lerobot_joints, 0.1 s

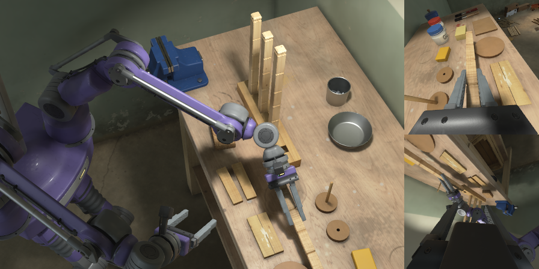R joints 10 20 91 56 89 72, 533 -73 223, 9 82 -57, -99 1 -14, 65. L joints 6 40 108 53 51 99, 729 108 62, 61 -56 -56, -74 -66 -15, 23. Torso joints 286. Camera 860 -608 1451, -28 51 -81, 90 43 -4
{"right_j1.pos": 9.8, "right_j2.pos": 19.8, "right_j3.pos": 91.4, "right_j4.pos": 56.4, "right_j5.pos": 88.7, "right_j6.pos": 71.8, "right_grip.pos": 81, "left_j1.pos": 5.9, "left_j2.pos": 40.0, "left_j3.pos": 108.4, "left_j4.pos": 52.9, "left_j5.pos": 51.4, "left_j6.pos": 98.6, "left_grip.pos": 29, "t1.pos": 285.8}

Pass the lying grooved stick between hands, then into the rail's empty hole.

{"right_j1.pos": 6.1, "right_j2.pos": 24.8, "right_j3.pos": 91.1, "right_j4.pos": 56.0, "right_j5.pos": 85.6, "right_j6.pos": 65.2, "right_grip.pos": 75, "left_j1.pos": 5.7, "left_j2.pos": 33.5, "left_j3.pos": 109.5, "left_j4.pos": 52.2, "left_j5.pos": 49.9, "left_j6.pos": 89.9, "left_grip.pos": 0, "t1.pos": 285.8}
